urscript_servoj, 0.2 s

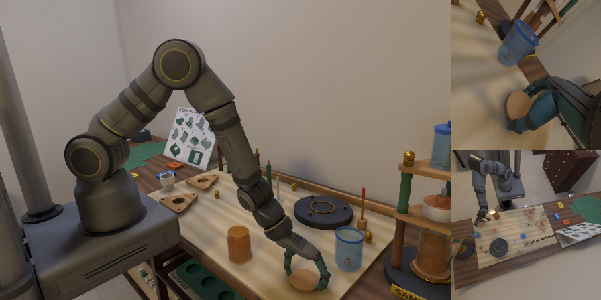R joints 46 43 3 119 -129 25 155, 342 -324 26, 0 0 -100, 28 -96 0, 60, tips 13 3 104, 18 75 105, 3 75 105. Torso joints 569. Base. Camera -94 -618 492, 60 74 -30, 76 -65 -8
servoj([0.8016, 0.7469, 0.0487, 2.0849, -2.2435, 0.4297, 2.6975])
rq_move(66)
set_thumb([0.013, 0.003, 0.104])
set_index([0.018, 0.075, 0.105])
set_middle([0.003, 0.075, 0.105])
set_torso([0.569])
set_base([0.000, 0.000, 0.0000])

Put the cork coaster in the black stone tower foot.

servoj([0.8019, 0.7441, 0.0481, 2.0864, -2.2431, 0.4285, 2.6963])
rq_move(110)
set_thumb([0.013, 0.010, 0.105])
set_index([0.018, 0.074, 0.106])
set_middle([0.003, 0.077, 0.105])
set_base([0.000, 0.000, 0.0001])
